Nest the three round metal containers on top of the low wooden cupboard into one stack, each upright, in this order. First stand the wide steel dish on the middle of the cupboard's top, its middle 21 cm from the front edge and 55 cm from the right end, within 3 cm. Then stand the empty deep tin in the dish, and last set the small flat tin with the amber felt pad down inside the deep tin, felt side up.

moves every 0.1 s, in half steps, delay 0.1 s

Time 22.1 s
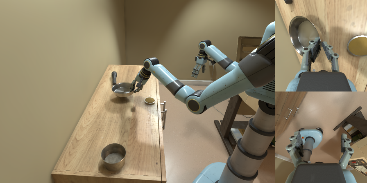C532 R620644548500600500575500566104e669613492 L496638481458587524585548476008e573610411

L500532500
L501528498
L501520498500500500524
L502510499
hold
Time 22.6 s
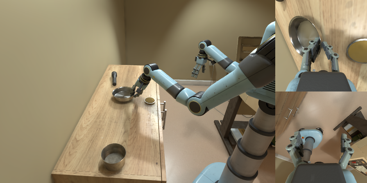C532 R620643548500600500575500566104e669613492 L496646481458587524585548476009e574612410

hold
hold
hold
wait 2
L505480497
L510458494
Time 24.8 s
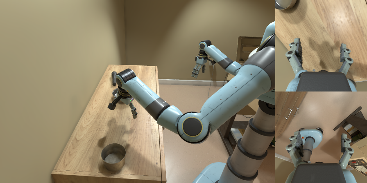C532 R620644548500600500575500566104e669613492 L486632421495595531575524438104e546593349

L476492393494522486500
L479494392493522488500
L479494392493522488500
L477492392491520487500
L478492394491520489500
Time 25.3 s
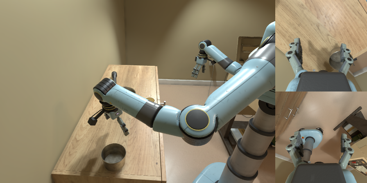C532 R620643548500600500575500566104e669613492 L480630392513596526562512423104e542578338

L480494401490520491500
L482496412490518491500
L486496434491514493500
L492498456493508496500
L498500479496504499500
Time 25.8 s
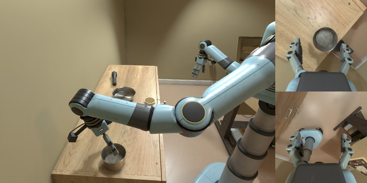C532 R620643548500600500575500566104e669613492 L475628367525595517549502413104e538574341

hold
hold
hold
hold
hold
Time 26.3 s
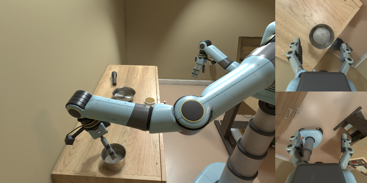C532 R620644548500600500575500566104e669613492 L474628364526595515547501412104e538574342

hold
L499500502
hold
L500498500
hold
L502500501
L508514502
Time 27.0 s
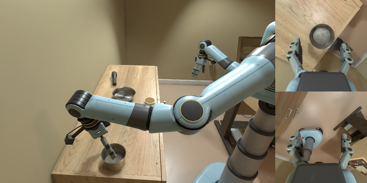C532 R620643548500600500575500566104e669613492 L474628364526595514547500412104e538574342

L516528502
L520538504
L521540506
L517540505
L512536503
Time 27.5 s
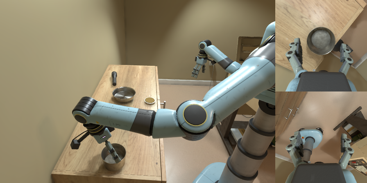C532 R620643548500600500575500566104e669613492 L478636365526595514547500412104e541576339

L508532502
L504524501
L502514501
hold
hold
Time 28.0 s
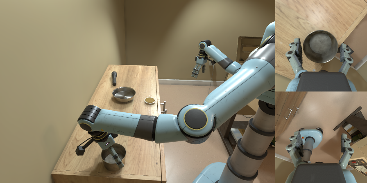C532 R620643548500600500575500566104e669613492 L480644366526595514547500412104e542580340

L500498500500500500460
L500498500500500500460
L502498501500500500460
L502500501500500500460
L501500498500500500490
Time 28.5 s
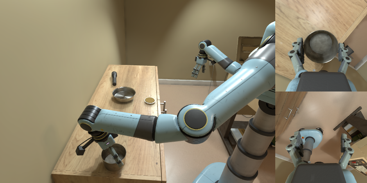C532 R620644548500600500575500566104e669613492 L480644366526595514547500412094e542580340

L500500500500500500490
L500500500500500500490
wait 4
L501486513500496500500
L501472527500492500500
L501454546500488500500
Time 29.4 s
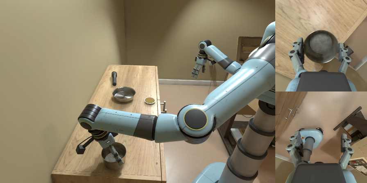C532 R620643548500600500575500566104e669613492 L480642368526595515549500413094e542580340

L501442561500484500500
L501444577500478500500
L502458588501474498500
L501478598501470498500
L500492602500466500500
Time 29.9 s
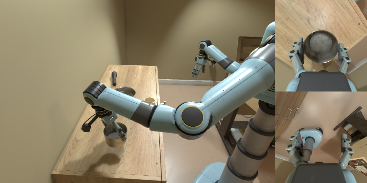C532 R620643548500600500575499566104e669613492 L480630385523596518563500422094e540580343

L501498604502466501500
L502498602502466501500
L500498602500466500500
L500498604499464502500
L501498604501464502500
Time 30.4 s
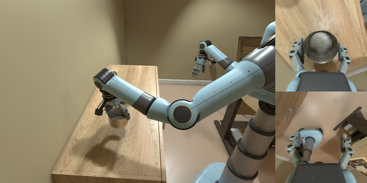C532 R620643548501600500575499566104e669613492 L480629415516595525586499449094e540588361

L502498602502466501500
L500498602500466500500
L500498602499466502500
L502498602499466502500
L503498601501466502500
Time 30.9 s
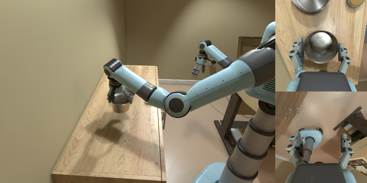C532 R620644548501600500575499566104e669613492 L480629443506596529598500480094e541593382

L501498600501466502500
L500498602500466500500
L502498602500464500500
L503498601499466502500
L502498588501470502500
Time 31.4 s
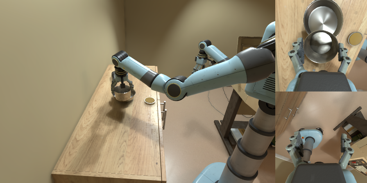C532 R620644548501600500575499566104e669613492 L480629471497596529599499513094e545589406

L501496575501474502500
L499498554499480502500
L500498535499486502500
L499500516
hold
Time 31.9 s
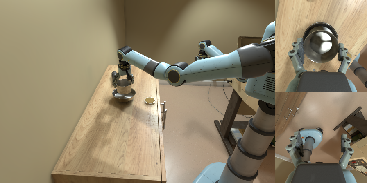C532 R620644548500600500575500566104e669613492 L480629487491596528595500532094e547580421

hold
L501498498
L501500498
L501516498
L500532500
L500538500
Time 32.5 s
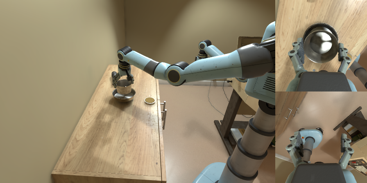C532 R620644548500600500575500566104e669613492 L480630487490596528595500532094e548580421

L500536500
L501530498
L501524498500500500510
L502514499
L502504501
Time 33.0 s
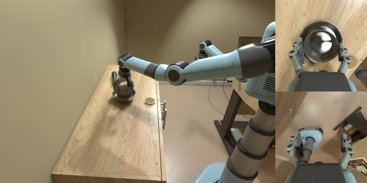C532 R620644548500600500575500566104e669613492 L480640487491596528595500532097e548579422

hold
hold
hold
L500478500
L502458499
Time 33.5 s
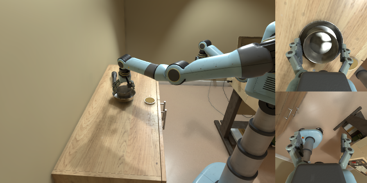C532 R620644548500600500575500566104e669613492 L480640487491596528595500532104e548579422

L510444494502502501500
L522442488504506501478
L542452477508512502500
L564468466510518501500
L583486457512524501500
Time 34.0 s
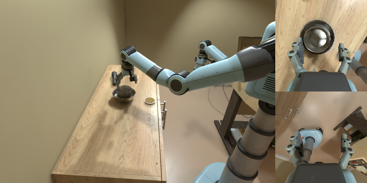C532 R620644548500600500575500566104e669613492 L485627485490594531596501527096e550588416

L592498453515528500500
L592518453515528500500
L587536456513526498500
L580548460511524497500
L568548465511520497500
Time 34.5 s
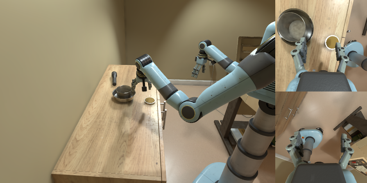C532 R620644548500600500575500566104e669613492 L510630472498589545600501503082e560609395

L551538475509516496500
L534524483505510497500
L517512490502506499500
hold
hold
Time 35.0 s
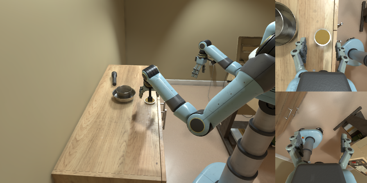C532 R620644548500600500575500566104e669613492 L520637467503587550600501492082e567615382

hold
L504512509
L505524518
L507532525
L509536526
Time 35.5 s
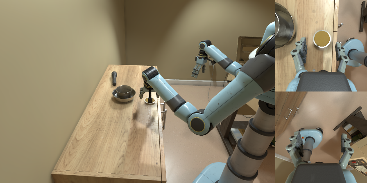C532 R620643548500600500575500566104e669613492 L520640469504587550600500492082e568616384

L510536524
L507534519
L502530513
L502524507
L501512502
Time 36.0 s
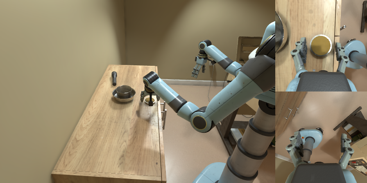C532 R620644548500600500575500566104e669613492 L522650475504587550600500492082e573618389

hold
L500502500498500499460
L500502500498500499460
L502502501501500498460
L504502499501500498460
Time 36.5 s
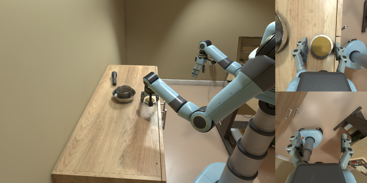C532 R620644548500600500575500566104e669613492 L521651475503587550600501492072e573618390

L507504498499500498460
R500500500 L504504499499500498490
L502504499501500498490
L502504499501500498490
hold
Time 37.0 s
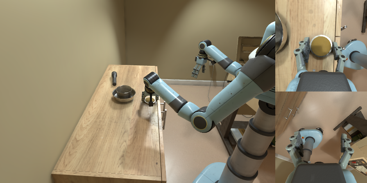C532 R620644548500600500575500566104e669613492 L522650475503587550600501492066e573618390

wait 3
L502504499499500498510
L502504499499500498508
hold
hold
L499504502
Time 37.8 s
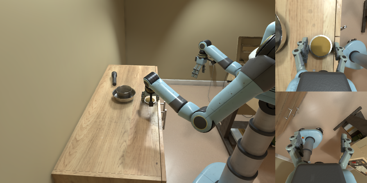C532 R620644548500600500575500566104e669613492 L522651475503587550600501492074e574618390

L498506506
L500506508501500498460
L502506507501500498460
L505506504501500498460
L503508503501502496490
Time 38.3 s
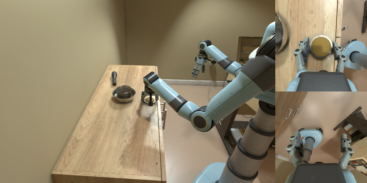C532 R620643548500600500575500566104e669613492 L521651476502587550600501493067e574618391

L502508501501502496490
L502508501499500496490
L502508501499500496490
hold
hold
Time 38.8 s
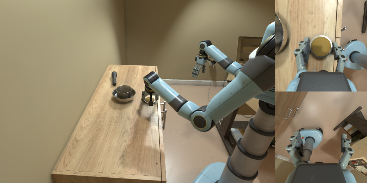C532 R620644548500600500575500566104e669613492 L522650476503587550600501493066e574618391

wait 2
L499492502498502499500
L495472503494502500500
L486440504493504504500
L484418504490504507500
L480412503488504507500
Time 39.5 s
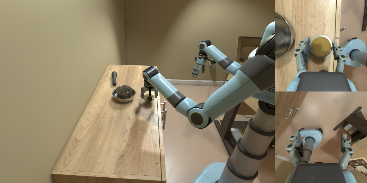C532 R620644548500600500575500566104e669613492 L520642477502589546600503491066e571616394

L476420506485506508500
L459438511484506512500
L444460515482506513500
L426480518479508517500
L415490522476508520500
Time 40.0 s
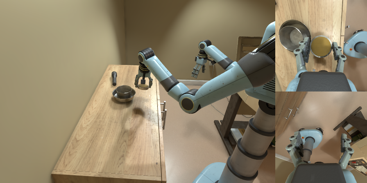C532 R620644548500600500575500566104e669613492 L509626480495595532598510485066e563606407

L410496522475506522500
L412496523477504523500
L419496521481504522500
L429494517484504518500
L446494514487502515500
